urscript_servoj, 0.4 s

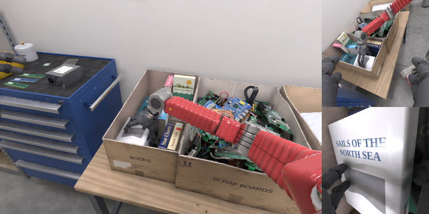R joints 44 38 -42 82 -120 71 -17, 622 -254 112, 32 29 -90, -67 -60 -43, 107, tips 19 -59 147, 18 64 146, -18 66 146, -18 -58 147. L joints 74 28 -36 84 -70 94 -154, 530 62 502, -15 -81 -57, -88 38 -30, 126, tips 18 74 147, 18 -74 147, -18 -74 147, -18 74 147. Torso joints 450. Camera 103 -46 688, 68 -42 -60, -53 -85 0
servoj([0.7724, 0.6692, -0.7409, 1.4330, -2.0954, 1.2316, -0.2963]) # right
rq_move(40) # right
set_thumb([0.019, -0.059, 0.147]) # right
set_index([0.018, 0.064, 0.146]) # right
set_middle([-0.018, 0.066, 0.146]) # right
set_ring([-0.018, -0.058, 0.147]) # right
servoj([1.2946, 0.4886, -0.6338, 1.4737, -1.2222, 1.6448, -2.6925]) # left
rq_move(0) # left
set_thumb([0.018, 0.074, 0.147]) # left
set_index([0.018, -0.074, 0.147]) # left
set_middle([-0.018, -0.074, 0.147]) # left
set_ring([-0.018, 0.074, 0.147]) # left
set_torso([0.450])

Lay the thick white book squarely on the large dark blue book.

servoj([0.7918, 0.6608, -0.7557, 1.4180, -2.1029, 1.2658, -0.2897]) # right
rq_move(3) # right
set_thumb([0.019, -0.069, 0.147]) # right
set_index([0.018, 0.072, 0.146]) # right
set_middle([-0.018, 0.074, 0.147]) # right
set_ring([-0.018, -0.069, 0.147]) # right
servoj([1.2946, 0.4881, -0.6340, 1.4727, -1.2222, 1.6450, -2.6930]) # left
